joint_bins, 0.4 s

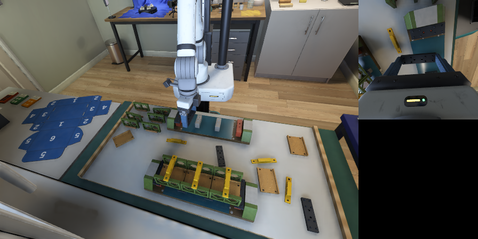R joints -3 12 130 -1 38 107, 437 18 101, 0 -1 -100, -97 23 -1, 89. Torso joints 378. Camera 926 112 599, -67 -19 -72, -18 98 -10

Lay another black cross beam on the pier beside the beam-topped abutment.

109 123 143 126 120 130 188 128
